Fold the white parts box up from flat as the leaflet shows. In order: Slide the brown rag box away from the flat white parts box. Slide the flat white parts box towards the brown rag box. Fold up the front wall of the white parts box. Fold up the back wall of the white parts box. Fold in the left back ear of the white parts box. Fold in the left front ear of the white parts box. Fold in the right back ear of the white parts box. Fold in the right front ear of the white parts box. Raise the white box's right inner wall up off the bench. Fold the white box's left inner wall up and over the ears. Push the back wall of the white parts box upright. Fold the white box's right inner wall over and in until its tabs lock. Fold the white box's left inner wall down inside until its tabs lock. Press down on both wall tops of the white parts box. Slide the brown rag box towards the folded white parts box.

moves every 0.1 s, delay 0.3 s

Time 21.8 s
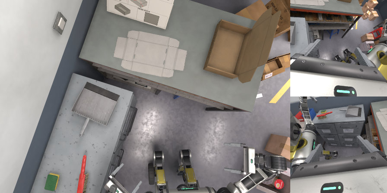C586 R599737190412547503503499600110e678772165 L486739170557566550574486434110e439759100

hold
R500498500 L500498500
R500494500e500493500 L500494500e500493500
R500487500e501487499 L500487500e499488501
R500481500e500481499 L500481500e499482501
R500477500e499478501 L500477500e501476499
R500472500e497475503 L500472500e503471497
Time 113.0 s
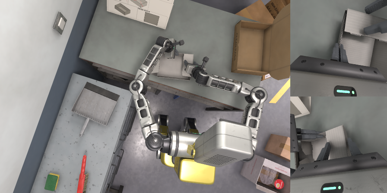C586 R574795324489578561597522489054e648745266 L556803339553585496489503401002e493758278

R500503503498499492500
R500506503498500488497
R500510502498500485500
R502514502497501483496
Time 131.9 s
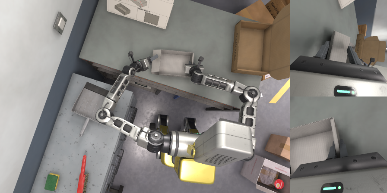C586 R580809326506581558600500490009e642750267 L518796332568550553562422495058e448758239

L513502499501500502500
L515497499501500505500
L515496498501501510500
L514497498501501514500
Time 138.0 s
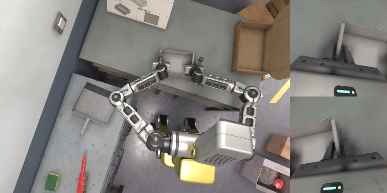C586 R580809326506581559600500491028e642750267 L528808331502581558599505489029e465758262

L499501502503499502497
L498501503505499504496
L499504502e502499502
R500503501 L500508501501500501497
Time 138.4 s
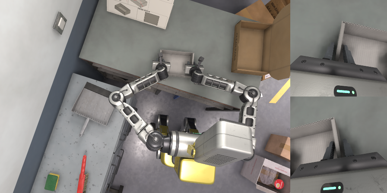C586 R580809326505581559600500491028e642750267 L528808331502581559599505490029e465758262

L500514501501500500500
L500520502501500500497
L499525502502500500500
L499529503503500500497
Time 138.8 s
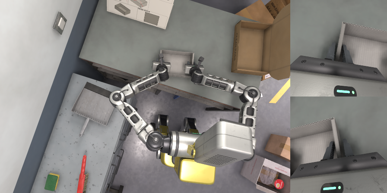C586 R580809326505581559600500491028e642750267 L528808331499579562599509490022e466757262

L499532503504500500500
L499533504506500500497
L498533504
R500503504499500500500 L499504503499500499500
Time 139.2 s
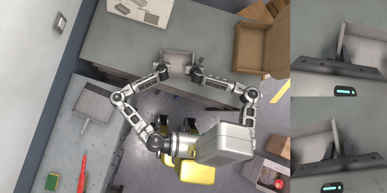C586 R580809326506580559600500491028e642750267 L528809331500580560599508490016e466758263

hold
R501502504 L501501507
hold
hold
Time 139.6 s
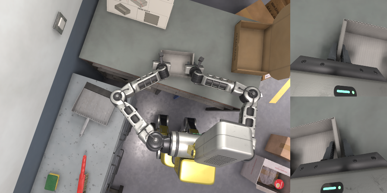C586 R580809326506582558600500490028e642751267 L528810331500584554599507489013e467757263

hold
L500503500502500500503
L500504500502500500515
hold
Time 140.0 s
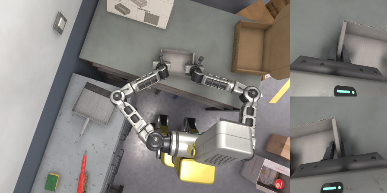C586 R580809326506581558600500490028e642750267 L528809332500581558599508489013e466758263

L501504500
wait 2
R502500501503501496497
R503499502505502492496
R502501501503501493500
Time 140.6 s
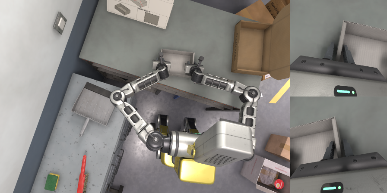C586 R580809326506581558600500490028e642750267 L528809332500581559599508489028e466758263

R501504500501500496497
R500507500501500498500
R500511500501500499497
R500516501
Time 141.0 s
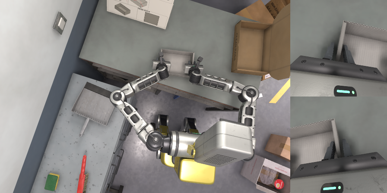C586 R581808327512579560599493489024e640750267 L528809332500581559599508489028e466758263

R500521501503500499497
R500524502
R501527502504501499497
R501528503506501498500
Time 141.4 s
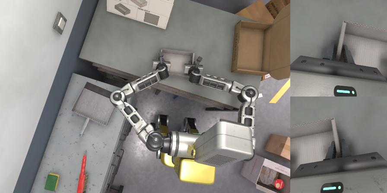C586 R581809327513579560599492490018e639750268 L528809332500581559599508489028e466758263

R502529503507501497497
R502529504
R500503503499500500500 L500503503499500500500
hold
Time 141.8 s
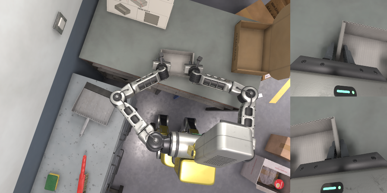C586 R581810326511581558599493490013e639750267 L528809332500580559599508489028e466758263

hold
hold
hold
R500502501504500499520 L500502502501500499503
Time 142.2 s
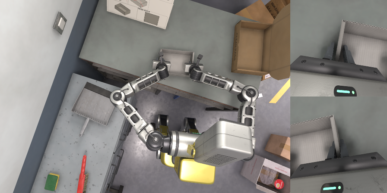C586 R581810327510584553599494491012e639750267 L528809332500582558599508489028e466758263

R499501502505500499500 L500501502501499497500
R499501503506500499500 L500498503501499496500
R499501502505500501500 L500487502501499496500
R499499501503500503503 L500474501501500497509
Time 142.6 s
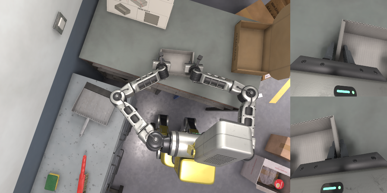C586 R581809327510582556599494491013e640750267 L528809332501581558599507489031e466758263

R499490500 L499460500500500498500
R499478500502501501505 L497450498500500498513
R500462501502501501500 L490448492500500498500
R500453500501500502500 L482454486500500499507
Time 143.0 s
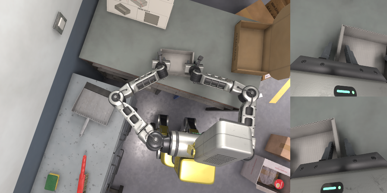C586 R581809328509580559599496490035e641750267 L528803333504581559599502490040e465756262

R500450497502500501500 L482464485e485482486
R500450494502500500503 L486474488
R504451492503500500500 L492486494
R511455492503500500500
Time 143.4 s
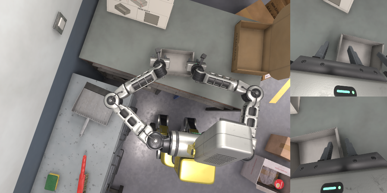C586 R580794328507579561599499490040e643744267 L524782329506580559599500490060e460748259

R527470494503501499500e524483490
R541485497503501499500e535490485
R549499500503500500500
R550506502503500500504
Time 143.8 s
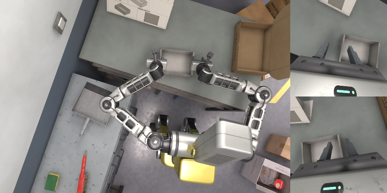C586 R583773324507576564599499490043e647733266 L520775326506580559599500490060e457744255

R550509502503500499500
R550509501503501499500
R551510501503501500500
R550509502503500500500e533508469
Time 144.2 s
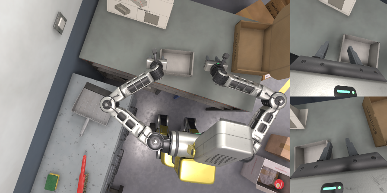C586 R602770324508573568599499489047e664733258 L520775326506580559599500490060e457744256

R550509502503500499500e528504469
R550509501503501499503
R549510501503501500500
R546513501503500500500
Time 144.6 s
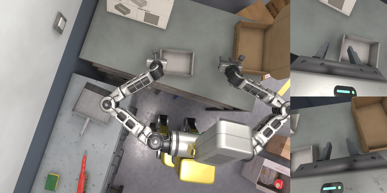C586 R624774325509570571599499488047e679737245 L520775326506580559599500490060e457744256

R534521501
R519527501
R507522501
R501513500
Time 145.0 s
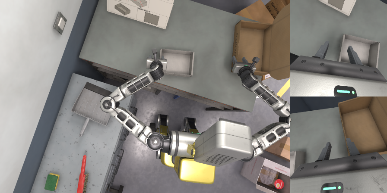C586 R646779325509566574599499488050e689740232 L520775326506580559599500490060e457745256

hold
R500501500
R500500500
hold
